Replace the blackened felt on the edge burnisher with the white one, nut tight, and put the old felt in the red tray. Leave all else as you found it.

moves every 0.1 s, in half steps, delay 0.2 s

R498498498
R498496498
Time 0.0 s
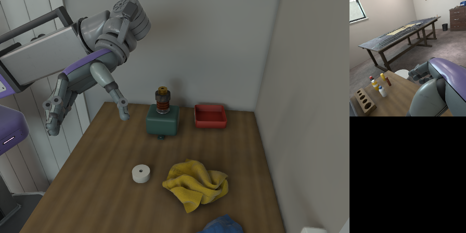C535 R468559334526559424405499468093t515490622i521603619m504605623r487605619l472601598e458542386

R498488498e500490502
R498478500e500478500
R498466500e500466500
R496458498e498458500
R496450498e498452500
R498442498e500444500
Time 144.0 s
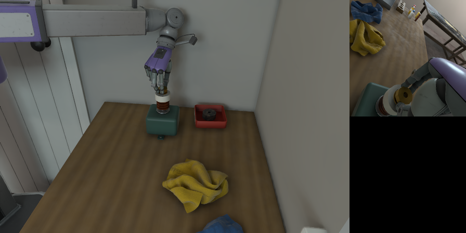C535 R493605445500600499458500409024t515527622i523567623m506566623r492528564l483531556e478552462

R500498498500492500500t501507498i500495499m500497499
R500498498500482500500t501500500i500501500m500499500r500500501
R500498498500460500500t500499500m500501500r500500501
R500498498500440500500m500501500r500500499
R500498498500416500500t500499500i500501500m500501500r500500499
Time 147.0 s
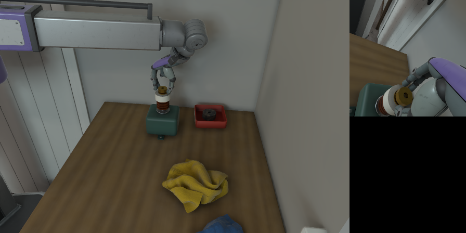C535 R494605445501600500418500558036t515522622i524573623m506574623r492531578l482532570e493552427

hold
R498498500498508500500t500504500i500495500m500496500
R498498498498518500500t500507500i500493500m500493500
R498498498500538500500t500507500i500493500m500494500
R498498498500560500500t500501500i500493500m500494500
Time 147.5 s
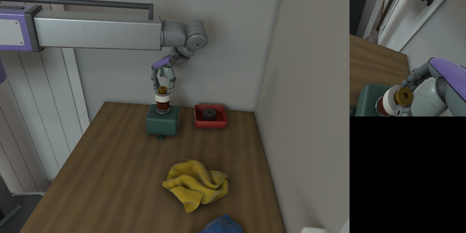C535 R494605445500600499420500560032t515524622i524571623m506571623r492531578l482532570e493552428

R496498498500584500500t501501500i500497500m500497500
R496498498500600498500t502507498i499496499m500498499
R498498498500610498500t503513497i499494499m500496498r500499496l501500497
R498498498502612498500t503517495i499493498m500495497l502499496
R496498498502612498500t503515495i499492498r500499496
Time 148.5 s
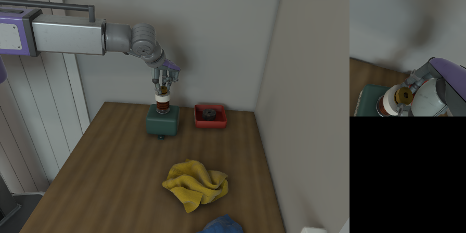C535 R494605445498600499563501578024t513527622i524566623m506566623r492530572l483531563e457552417

R496498500498610496500r500499496l501500498
R496498502498610498500r500499496l500501498
R498498502498610498500
R498498502498612498500i498490498r500500496l500501499
R498498500498612498500
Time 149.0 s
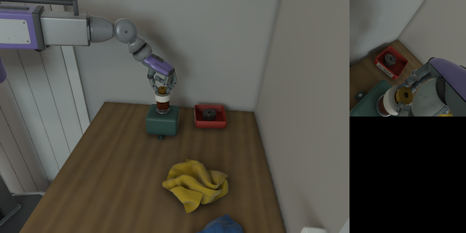C535 R494605445498600500600502493024t514528622i524566623m506566623r492528567l483530558e442551433

R500498500498612498500
R500498500496610500500
R500498500498610500500
R500498500498612500500
R500498500498612500500
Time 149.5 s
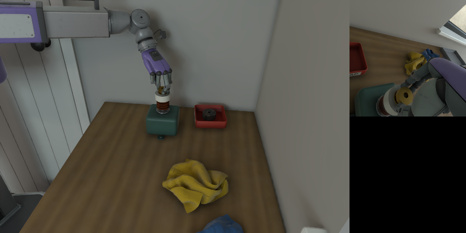C535 R493605445500600500552500414024t514527622i524566623m506566623r492528565l483531557e451552454

R500498500498612502500t505515495r499501498l501500500
R500496500498604502500
R500496500498568502500
R500496498500528502500
R500496498500506502500
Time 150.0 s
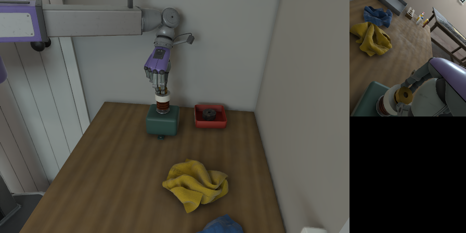C535 R493605445501600500463500407024t514528622i524567623m506566623r492529564l483531557e475552463

hold
hold
R500496498500492500500t502508498i499495499m500497499r500500499l500500501
R500496498500482500500t500499500i500499500m500499500r501500500l501500500
R500496498500460500500i500501500m500501500r499500500l501500500
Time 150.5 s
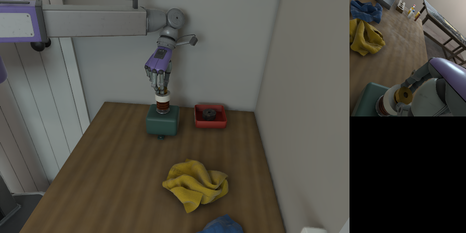C535 R493605445500600499458499409024t515528622i524567623m506566623r492529564l483531557e479552462

R500498498500440500500r499500500l501500500
R498498498500416500500t500499500i500501500m500501500r499500500l499500500
R498498500500400500500i500501500m500501500l500500501
R498498500500392500500t500495500i500505500m500505500
R498498498502390498500i500505500m500507500r500500503l501500505
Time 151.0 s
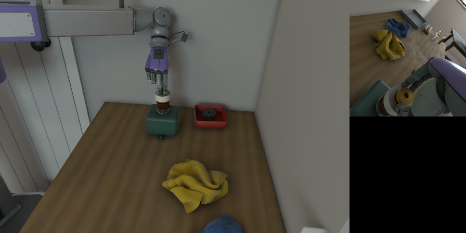C535 R494605445499600499506500400028t515525622i524569623m506568623r492529565l483531556e468552463

R498498498502390498500t501497500r500499506l500499507
R496498498502390498500i500501500m500502500r500502509l500501507
R498498498502390500500t500501500m500499500l500501505
R498498498502390500500r500502505
R498498498502390500500r500501504l500501506
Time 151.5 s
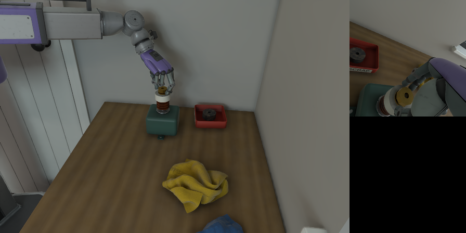C535 R494605445499600499585500448038t515521622i524574623m506574623r492529573l482531563e446552449

R498498498502390498500
R500498496504392500500
R500498496504392500500l500501502
R500498498504390502500
R500498500504388502500
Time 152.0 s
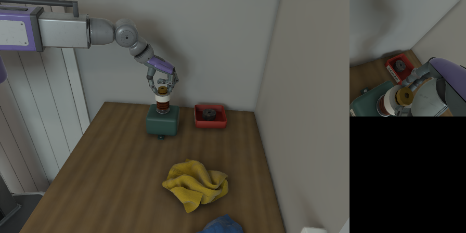C535 R494605445499600498592501539036t515522622i524574623m506573623r492531578l482532569e444551428

R500498500504388502500l500500501
R500498498504388502500
R498496498502388504500
R498496498502390504500
R498496500502390504500
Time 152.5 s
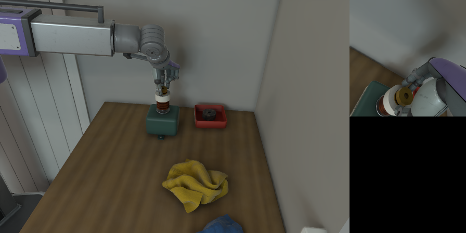C535 R494605445501600499520501598036t515522622i524574623m506573623r492531578l482532570e463552415

R498498500500388504500
R498496500500390504500
R498496498500396504500
R498496500500432504500
hold
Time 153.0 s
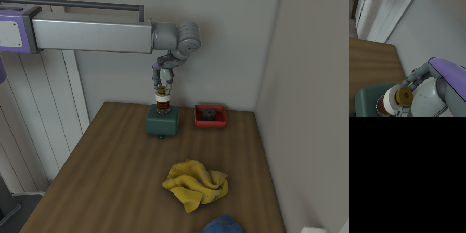C535 R494605445501600500432501573036t515522622i524574623m506573623r492531578l482532570e488552422

R498496498498494502500
hold
hold
R498498500500508500500t500504500i500492500m500496500
R498498500502520500500t500507500i500490500m500492500
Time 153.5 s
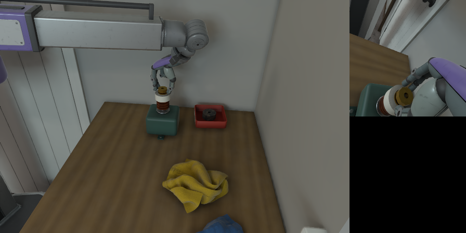C535 R494605445500600499418500557036t515522622i524574623m506573623r492531578l482532570e494552428

R498498498502540500500t500505500i500490499m500494500
R498498498500560500500t500502500i500496500m500494500
R498498498500582500500t501505498i499494499m500498499
R498498498500596500500t503515495i498489498m500493497r500499497l501500497
R498498498500604498500t504524491i497485496m500489495r500499496l501499496
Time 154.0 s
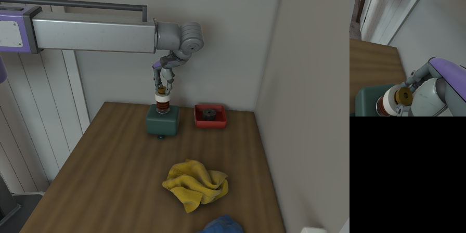C535 R494605445500600499440500580026t514526622i525566623m506566624r492531578l482532570e490552423

R498496498500606498500t505526490i497484496m500489495r500499496l502499496
R496496498500606498500i497483496m499489496r500499496l501499496
R496496498500606498500t505526490m499489496r500499496l501499496
R496496500500604498500r500499496l501499496
R496498498500606498500t506526490i497484496r500499496l501500496
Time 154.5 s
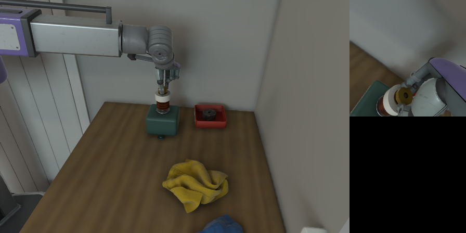C535 R494605445499600499525501597022t513527622i524565623m506565622r492530574l483531565e468552415

R496498498500606498500r500499496l501500497
R496498498498606498500r500499496l500500497
R496498500498606498500t507526490r500499496
R496498500498606498500
R496498500498606498500r500500497l500501498
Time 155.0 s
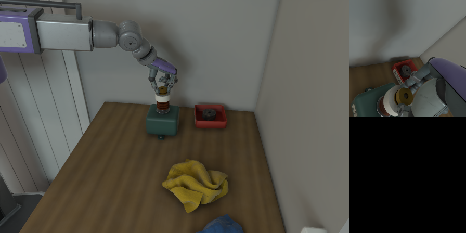C535 R494605445498600500592502539022t513527622i524565623m506564622r492528568l484530559e447552424

R496498500498606498500
R496498500498606498500
R496496500496600498500t507526490r500501498
R496496502496566500500
R498496502498528500500
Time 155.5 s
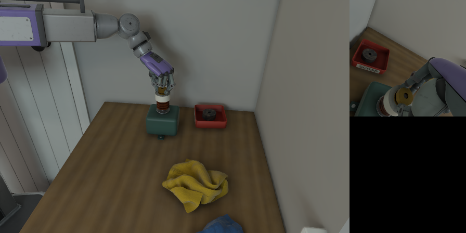C535 R494605445500600501587501451022t513527622i524565623m505564622r492528565l483531557e443552443

hold
hold
R498498500498516500500
R498498500498534500500t508527490r499500498
R498496502500546500500
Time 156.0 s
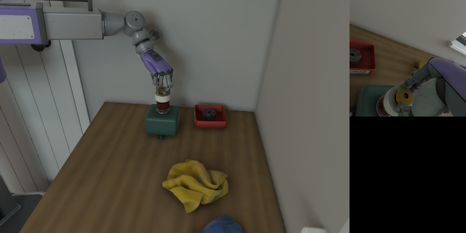C535 R494605445500600500575500434022t513527622i524565623m505564623r492529564l483531556e447552450

R498496502500548502500
R498496502500546502500
R498496502498546500500
R498496502498546500500
R498496502498548500500
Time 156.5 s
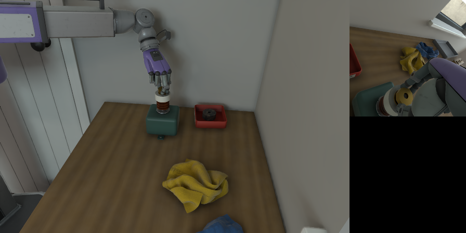C535 R494605445500600500545500410022t513527622i524565623m505564623r492529564l483531556e454552457

R498496502500548502500
R498496502500546502500
R500496502500546500500
R500496502500546500500
R500496502500546500500
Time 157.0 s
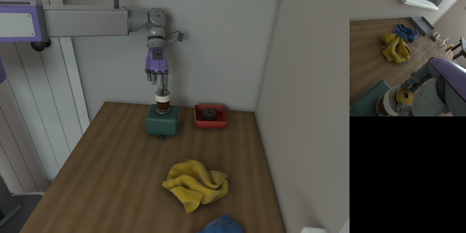C535 R494605445500600500506500400022t513527622i524565623m505564623r492529564l483531556e464552462

R500496502500546502500t509526490
R498496502500548502500
R498496500500544502500
R500496500500530500500
hold
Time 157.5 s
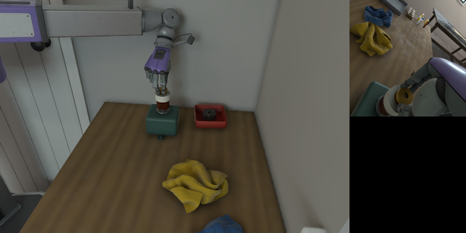C535 R494605445500600500466500406022t512527622i524565623m506565623r492529564l483531556e475553463

Rt511526489
R498498498500500500500
hold
Rt512527489
hold
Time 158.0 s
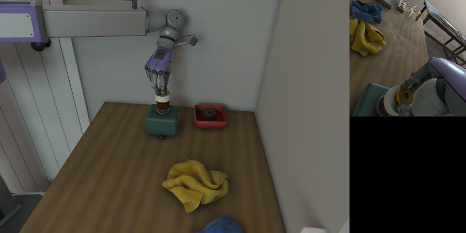C535 R494605445500600500458500409022t512527622i524564623m506565623r492529564l483531556e478553462

hold
Rt512526490m500490496
R500496500500496500500t506513496i499493498m500495498r500500499
R500496500500490500500t499500500i500501500m499500500r500500501
R500496500502482500500t500499500m500501500r499500500
R500496500502474500500r500500499
R498498500500458500500t501499500i499500500m500501500r500500499
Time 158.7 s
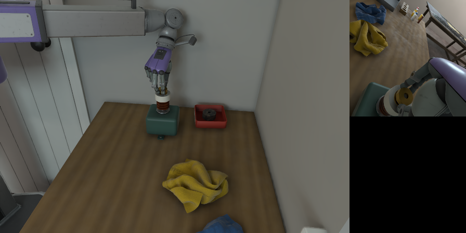C535 R494605445500600500463500407025t511526622i525566623m505566623r492529564l483531556e477553462

R498498500500440500500t500498500i500501500m500501500
R500498500500416498500t500495500i500504500m500505500r500500501l500500501
R500498500500406498500t501495500i500508499m501508499r500500505l500500506
R496498498500434498500t502498500m501507499r500502509l500500510
R496498498500472498500t502500500i499503499m501502500l500500506
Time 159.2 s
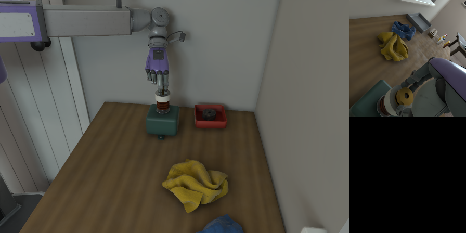C535 R494605445500600500513500401032t512523622i524570624m505570623r492528565l483531557e466552462

R498498498t502501500i500499500r500501505l500501507
R500498498500500500500i500498500m500498500r499501503l500501506
Rr499501503
R498498498r499501503
R498498498500502500500t500503500i500497500m500497500l500501502
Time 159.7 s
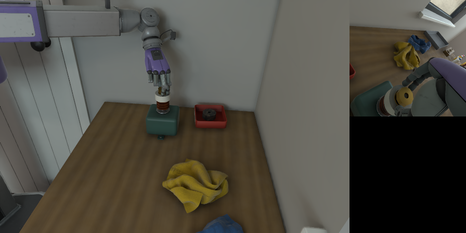C535 R494605445500600500534500406037t515522622i524573623m507574623r492531576l482531568e458552459

R498498498500504500500t500507500i500494500m500494500
R498498498500508500500t500510500i500491500m500491500
R498498498500512500500t500502500i499500500m500499500
R498498498500518500500t501509497i499499499m500498499r500499497l501500499
R498500498500522500500t502519493i499494498m499493497r501499496l501499496
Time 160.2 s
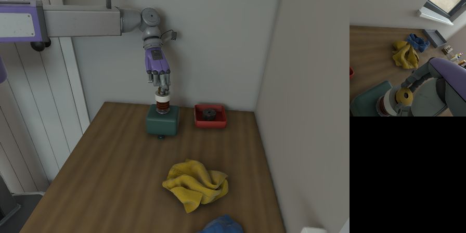C535 R494605445500600500530500405026t515526622i524567623m506568623r491531579l482532570e459552460

R500500498500524500500t503524491i499490498m499490496l502499496
R500498498500528500500t503522492r500499496l502499496
R498498498500530500500t504523492i498489498m500488496r500499496l502500496
R498498498500530500500t505524491i498489497r500499496l501499496
R498498498500530500500r500499496l501499496
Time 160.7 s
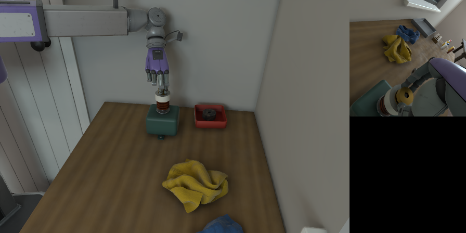C535 R494605445500600500510500400024t513528621i524567622m506568622r492530574l483531565e464552462

R496498498500530500500t508524491m499487495r500499496l500499496
R496498498500526500500
R496498498500518500500t510524491r500499496
R496498498502514500500r500499496l500501499
R498498498500500500500
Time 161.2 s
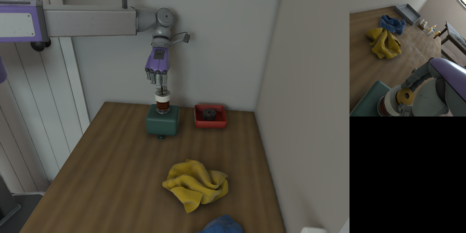C535 R494605445500600500487500401023t510528621i524565622m507568622r492529569l484530559e470552463

Rt511525490r500500497l500501499
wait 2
Rt512525490r500501497
Rt512524491r500500498
R498498498500498500500t506512497i499496499m499494498r500500499
R498498498500492500500t499500500i500501500m500501500r500500501
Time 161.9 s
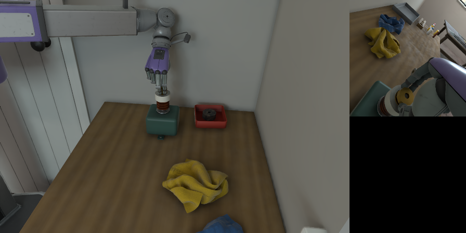C535 R494605445500600499486500401023t511528621i523565622m507568622r492529565l483531557e471553463

R498498498500488500500r500500501
R498498498500486500500t500500499m500501500
R498498500500488498500t501500500i500501500m500501500
R498498500500488498500t501499500i500502500m500502500
R498486498500492500500t501495500i500506500m500505500r500500501l500500501
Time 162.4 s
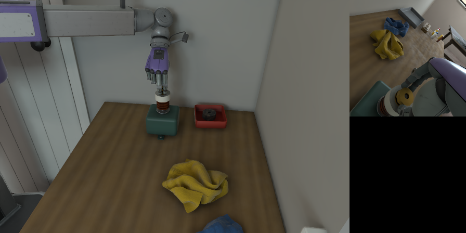C535 R494605445500600499495499400028t510526621i524567622m507569622r492528566l483531557e469552463

R498468498t503490500i500511501m500509500r499501505l500499505
R495452492501492492500t503489500i500514501m500511500r499501506l500499507
R493444480503480480500t503489500i500514500m500511500l500501508
R485452461504472468500i500508500r500501503
R482466443505470462500r500501503l500501504
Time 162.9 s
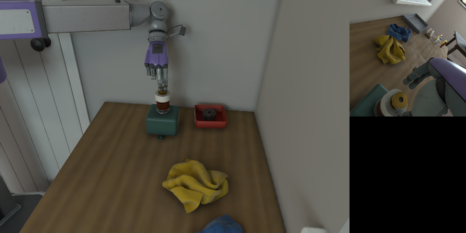C535 R494599444504600500503500400050t514516622i524580623m507580623r492529571l483530562e466548462

R478474435507472457500i500499500r500501503
R476468435511476455500i500499500r500501503l500501502
R476464447511480459500r500501502l500501502
R480464465510486465500l500501502
R489474483507492478500r500500501l500501502
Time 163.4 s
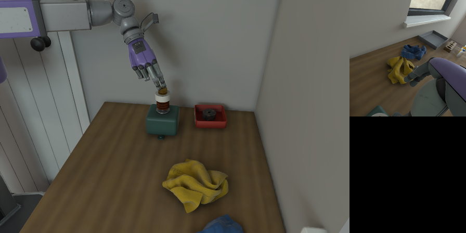C535 R490589431536593511527501404060t515510622i524585623m507585622r492531577l482532567e440543444

R495488492503496490500l500500503
Rl500500502
R498500498
hold
hold
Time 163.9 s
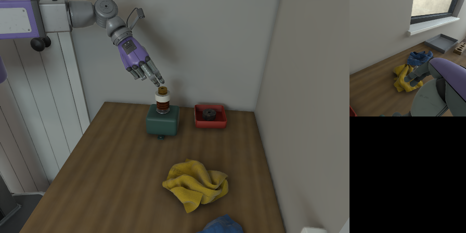C535 R489585428547587516532500405060t515510622i524585623m507585622r492531579l482532570e429542437

hold
R500498496
hold
hold
hold
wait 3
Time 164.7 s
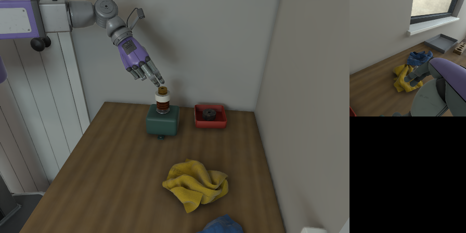C535 R489585428547587516532500405060t515510622i524585623m507585622r492531579l482532570e429542436

hold
hold
hold
hold
hold
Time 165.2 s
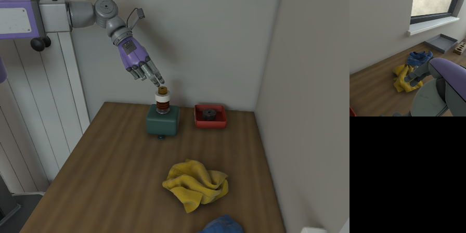C535 R489585428547587516532500405060t515510622i524585623m507585622r492531579l482532570e429542436

done
